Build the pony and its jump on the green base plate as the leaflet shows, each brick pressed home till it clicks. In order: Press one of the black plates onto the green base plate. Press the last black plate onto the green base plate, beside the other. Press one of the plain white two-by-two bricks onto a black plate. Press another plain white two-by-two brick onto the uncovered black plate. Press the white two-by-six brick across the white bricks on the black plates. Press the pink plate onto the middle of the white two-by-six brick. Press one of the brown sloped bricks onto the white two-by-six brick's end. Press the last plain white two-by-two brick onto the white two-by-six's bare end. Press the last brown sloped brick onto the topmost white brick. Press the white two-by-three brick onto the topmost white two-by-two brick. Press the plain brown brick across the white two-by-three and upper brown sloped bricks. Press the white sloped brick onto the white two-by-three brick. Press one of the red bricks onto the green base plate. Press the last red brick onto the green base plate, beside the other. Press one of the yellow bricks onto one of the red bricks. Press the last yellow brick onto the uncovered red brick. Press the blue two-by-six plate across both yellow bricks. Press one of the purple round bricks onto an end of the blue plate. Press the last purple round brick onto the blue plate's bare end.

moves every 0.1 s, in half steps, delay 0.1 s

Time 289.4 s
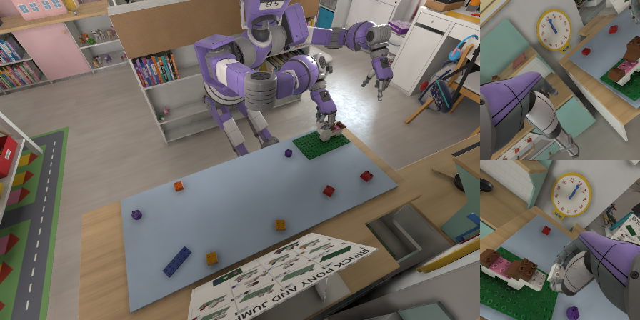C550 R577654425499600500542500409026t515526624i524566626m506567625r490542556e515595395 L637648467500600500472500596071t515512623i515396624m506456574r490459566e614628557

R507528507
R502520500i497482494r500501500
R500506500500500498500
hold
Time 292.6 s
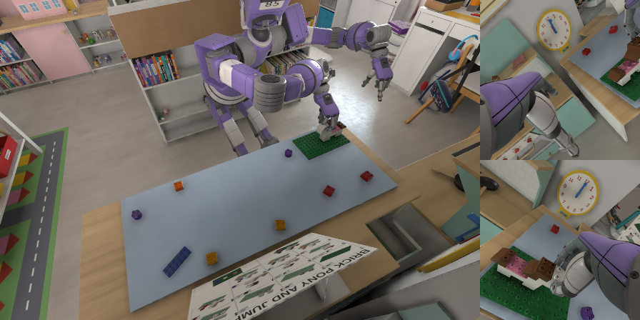C550 R580657427499600501543501410031t513522624i524567625m506568624r490543556e517597396 L637648467500600500472500596071t515512623i515396624m506456574r490459566e614628557

R523454467500496500500t501491500i500512500m500511501r500499505
R539474443500494500500r500497506
R554500426500494500500t502495500r500498506e491498494
R560516414498494500500t501499500r500499505
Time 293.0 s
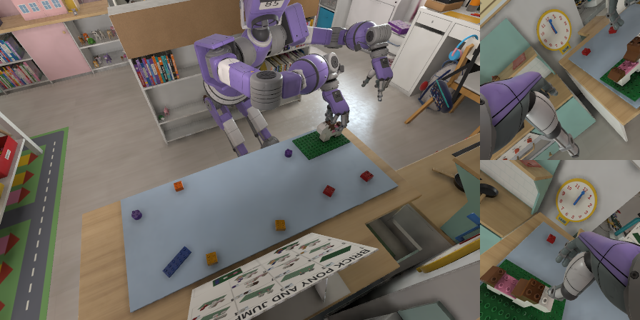C550 R588652416499600501546502411050t514513624i524579625m506579625r490540562e515595395 L637648467500600500472500596071t515512623i515396624m506456574r490459566e614628557

R560520416498494498500
R560522416498494498500r500500502
R560522416498494498500e519518509
R562524417500494498500r500500501
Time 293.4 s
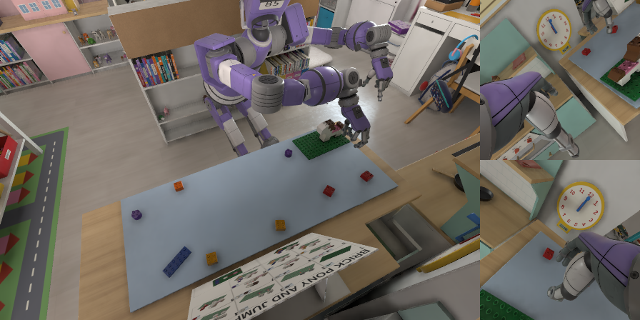C550 R601656397499600501550501413051t515514624i524579625m506579625r490540565e517599396 L637648467500600500472500596071t515512623i515396624m506456574r490459566e614628557

R562526419498494498500
R555536424498494498500
R547548435498494498500
R531556458498494498500
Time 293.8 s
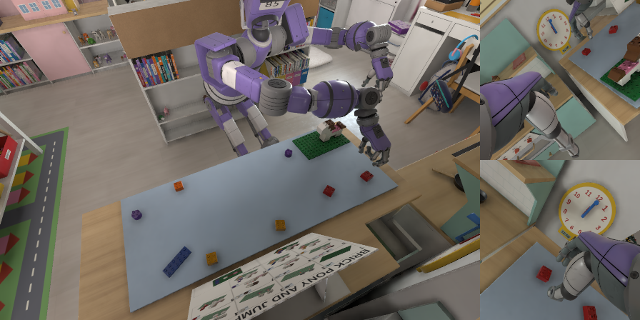C550 R613664381499600501554501416051t515514624i524579625m506579625r490540566e524606401 L637648467500600500472500596071t515512623i515396624m506456574r490459566e614628557

R517560480
R507554493e511524510
R502540498
R500518500
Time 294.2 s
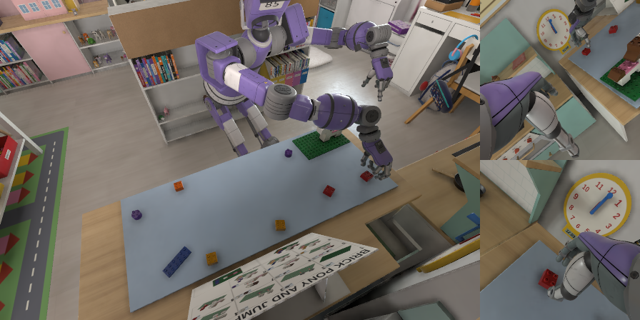C550 R615674378500600500555501416051t515514624i524579625m506579625r490540566e527612403 L637649467500600500472500596071t515512623i515396624m506456574r490459566e614628557

hold
R500500500
hold
R500504500t500503500i500497500m500497500
R500518500t500505500i500495500m500495500
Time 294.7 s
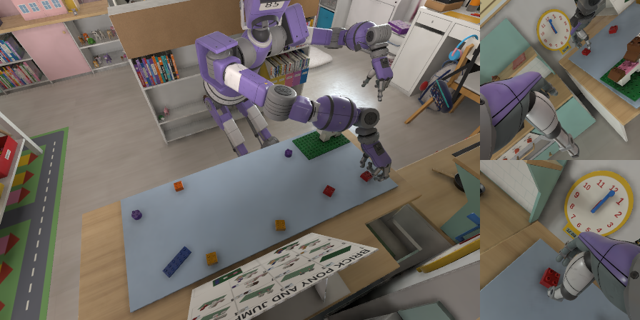C550 R615675378500600500555500416050t515514624i524579625m506579625r490540566e527613404 L637648467500600500472500596071t515512623i515396624m506456574r490459566e614628557

R500530500t500505500m500495500
R500530500t500504500i500495500m500495500
R500522502t500504500i500496500m500495500
R502510502t500504500i500496500m500495500
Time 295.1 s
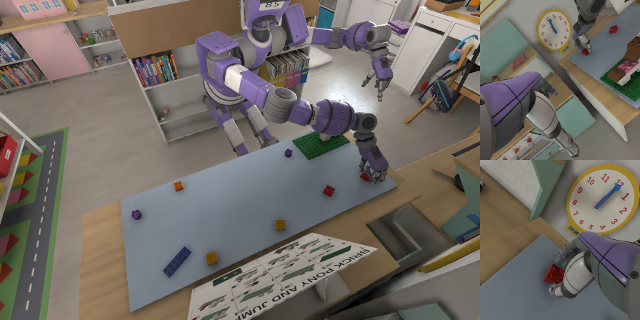C550 R615681378500600500555500416038t515520624i524572625m506572625r490540566e527616404 L637648467500600500472500596071t515512623i515396624m506456574r490459566e614628557

Rt500504500i500496500m500495500
R500500500t500504500i500496500m500495500
Rt500504500i500496500m500495500
Rt500499500i500496500m501500500
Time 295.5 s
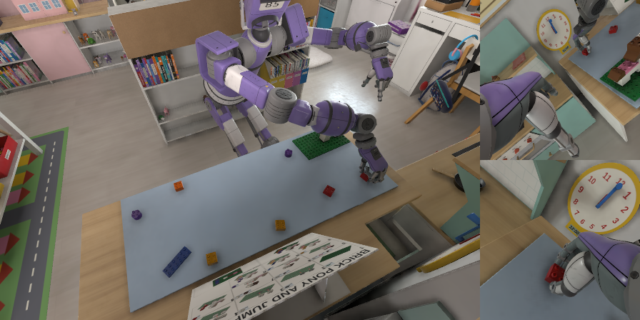C550 R615681378500600500555500416029t515523625i524568625m506567626r490540566e527616405 L637648467500600500472500596071t515512623i515396624m506456574r490459566e614628557

Rt500499500i500498500m500501500
Rt501513497i499496499m500494498r500500499
Rt502526493i499491497m499488496r500500497
Rt503533489i498486496m499484494
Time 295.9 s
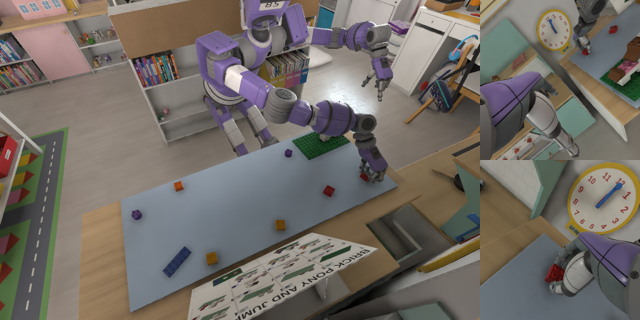C550 R615681378500600500555500416027t515525624i523567625m506566625r490540565e527616405 L637648467500600500472500596071t515512623i515396624m506456574r490459566e614628557

Rt503531489i498486495r500500497
R500496500i498485495m500484493r500500497
R498480502
R493462505498502500500r500500497
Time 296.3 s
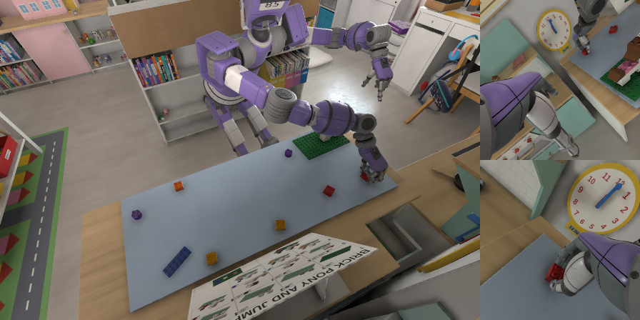C550 R615680379500600500555500416026t515526624i523566625m507566625r490540561e527615404 L637648467500600500472500596071t515512623i515396624m506456574r490459566e614628557

R473460520
R448464536500504500500m498484493r500501497e452464458
R429478550e444468457
R420490558502504500500e443478461
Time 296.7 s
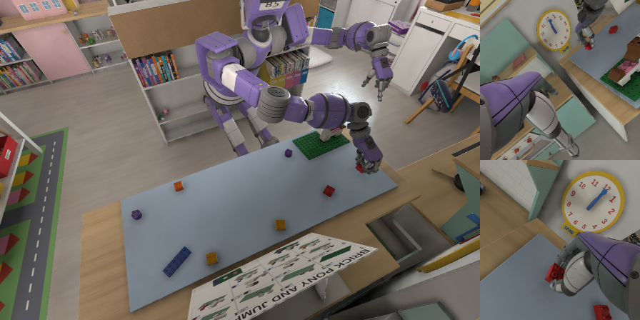C550 R605672386501600499553499415026t515526624i523567625m506566625r490541558e518609396 L637648467500600500472500596071t515512623i515396624m506456574r490459566e614628557

R417496562502506500500r500501498e446484467
R415498561500506502500e453488474
R415496561500506502500e459492479
R415498561502506502500e460494482
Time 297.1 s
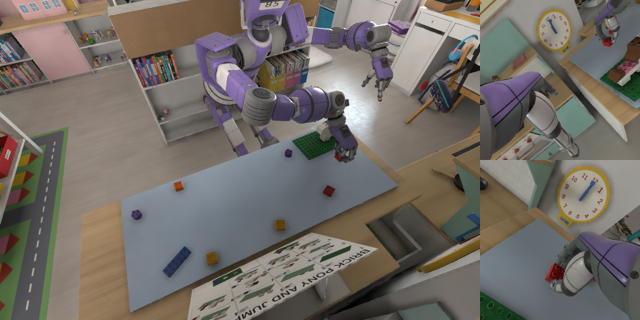C550 R587671399501600499549498413026t515526624i523567625m506566625r490542556e507606390 L637648467500600500472500596071t515512623i515396624m506456574r490459566e614628557

R420500558502506502500e470496487
R426504555e477500490
R440518545502504502500e485510494
R455528531
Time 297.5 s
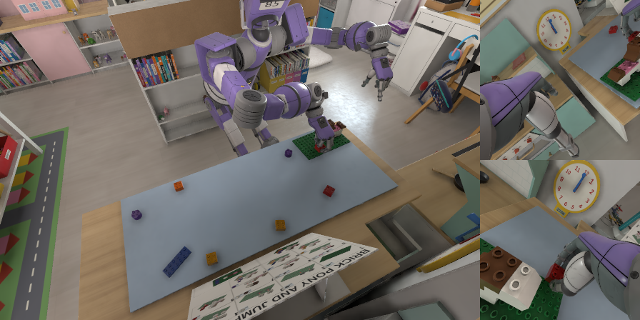C550 R571672411502600499546498411026t515526624i523567625m506566625r490542556e501607388 L637649467500600500472500596071t515512623i515396624m506456574r490459566e614628557

R475532516
R493530507
R500518502500500502500
hold
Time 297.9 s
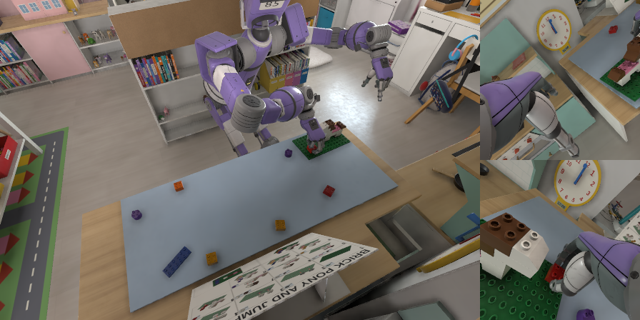C550 R568678413501600499546499411026t515526624i523567625m506566625r490542556e501610388 L637649467500600500472500596071t515512623i515396624m506456574r490459566e614628557

R500500500
Rt502530489r500501500
hold
R498504500500496500500
R496506497500494502500
R498506498502496502500
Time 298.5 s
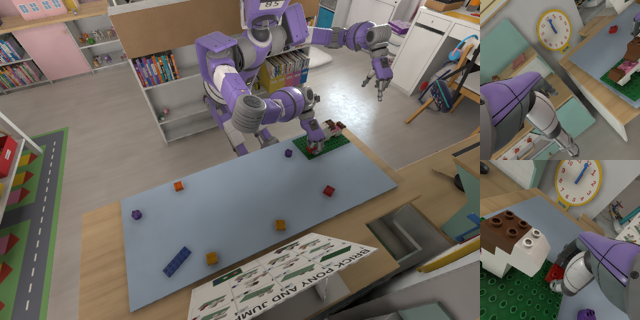C550 R568679413500600499547499412026t515526624i523566625m506566625r490543556e501610387 L637648467500600500472500596071t515512623i515396624m506456574r490459566e614628557

R500504500502498500500
R502502502
R502502502
R499502504
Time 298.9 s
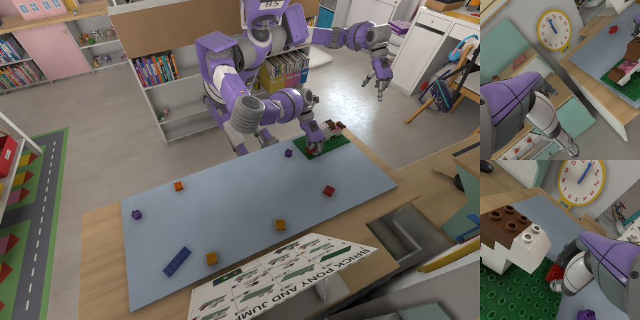C550 R568679413500600500548500413026t515526624i523567625m506566625r490543556e500611387 L637648467500600500472500596071t515512623i515396624m506456574r490459566e614628557

R497502504
R496502499
R497502495
R499502496
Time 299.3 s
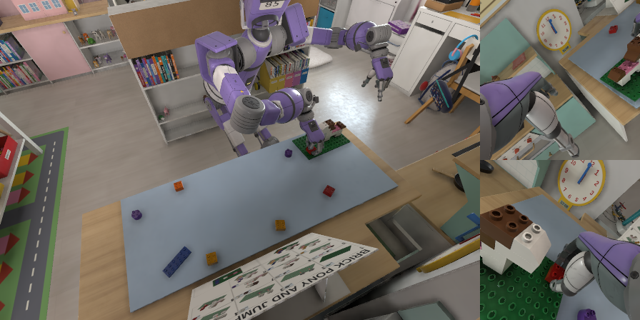C550 R568679413500600500549500413026t515526624i523567625m506566625r490543556e500611387 L637648467500600500472500596071t515512623i515396624m506456574r490459566e614628557

R503502496t500530489
R502504498
R502506500
R500512500
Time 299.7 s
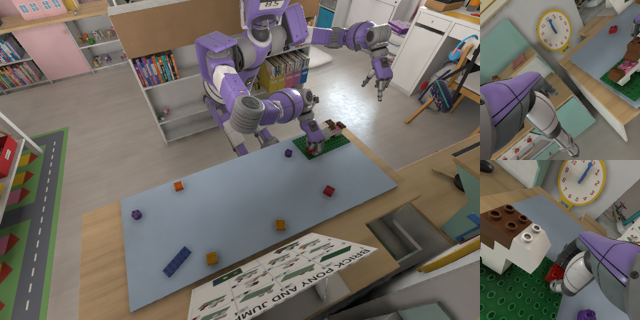C550 R568679413500600500549500413026t515525624i523566625m506566625r490543556e500611387 L637648467500600500472500596071t515512623i515396624m506456574r490459566e614628557

R498520500
R498524500
R498522500e502506500
Rt504531489e502504500
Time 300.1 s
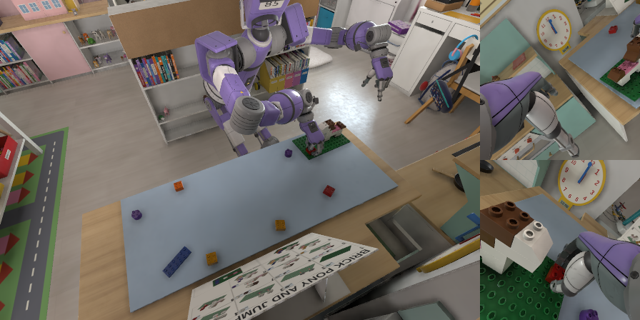C550 R568680413500600500548499412025t514525624i523566625m505565624r490543556e500611387 L637648467500600500472500596071t515512623i515396624m506456574r490459566e614628557

hold
hold
hold
R500514500t501516496i500493499m500492498
R500506500t499500500i500499500m500499500
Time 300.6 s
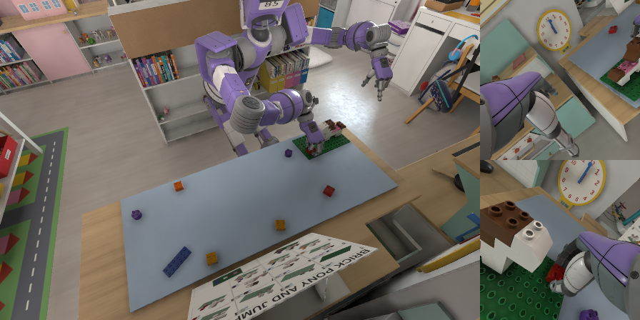C550 R568680413500600500549500413026t515525624i523566625m505565625r490543556e500611387 L637648467500600500472500596071t515512623i515396624m506456574r490459566e614628557

R500502500t500499500i500501500m500501500
R500498500t500499500i500502500m500502500
R500484500t500499500i500502500m500502500
R501470494498498500500t500498500i500502500m500502500
